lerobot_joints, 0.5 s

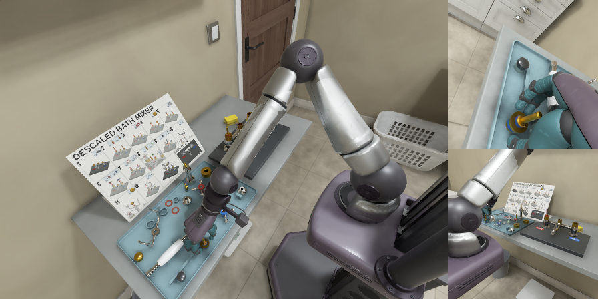R joints 5 48 56 113 -57 13 4, 372 356 850, 0 0 -100, 19 98 0, 34, tips 15 22 124, 24 71 125, 7 71 125, -10 40 66, -21 39 60. Torso joints 632. Base. Camera 121 470 1504, 50 -50 -71, -76 -65 -9
{"j1.pos": 5.2, "j2.pos": 47.6, "j3.pos": 55.9, "j4.pos": 112.8, "j5.pos": -56.5, "j6.pos": 12.9, "j7.pos": 4.3, "grip.pos": 36, "thumb_x.pos": 14.8, "thumb_y.pos": 21.9, "thumb_z.pos": 124.1, "index_x.pos": 23.7, "index_y.pos": 71.3, "index_z.pos": 125.2, "middle_x.pos": 6.5, "middle_y.pos": 71.0, "middle_z.pos": 125.2, "ring_x.pos": -9.6, "ring_y.pos": 40.4, "ring_z.pos": 65.8, "little_x.pos": -21.2, "little_y.pos": 39.3, "little_z.pos": 59.6, "t1.pos": 631.7, "forward.pos": 0.0, "left.pos": 0.0, "turn_left.pos": 0.0}

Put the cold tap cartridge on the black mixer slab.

{"j1.pos": 5.0, "j2.pos": 47.6, "j3.pos": 55.8, "j4.pos": 112.7, "j5.pos": -56.5, "j6.pos": 12.9, "j7.pos": 4.4, "grip.pos": 23, "thumb_x.pos": 14.8, "thumb_y.pos": 26.8, "thumb_z.pos": 124.1, "index_x.pos": 23.7, "index_y.pos": 63.6, "index_z.pos": 125.2, "middle_x.pos": 6.5, "middle_y.pos": 63.0, "middle_z.pos": 125.2, "ring_x.pos": -9.6, "ring_y.pos": 40.5, "ring_z.pos": 65.7, "little_x.pos": -21.0, "little_y.pos": 39.3, "little_z.pos": 59.6, "t1.pos": 631.7, "forward.pos": -0.1, "left.pos": 0.0, "turn_left.pos": 0.0}
